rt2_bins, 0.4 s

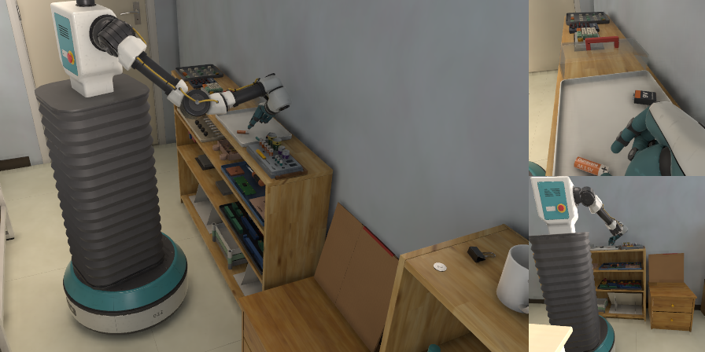R 464 -346 921, -38 42 -82, 74 68 0, 14, tips 15 26 124, 15 66 126, 6 44 75, -10 40 66, -22 39 60. Base. Camera -681 -1734 1723, 57 65 -50, 76 -65 3

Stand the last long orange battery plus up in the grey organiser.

0 126 130 126 128 128 128 230 128 130 128 128 127 128 128 128 128 128 128 128 128 128 128 128 128 128
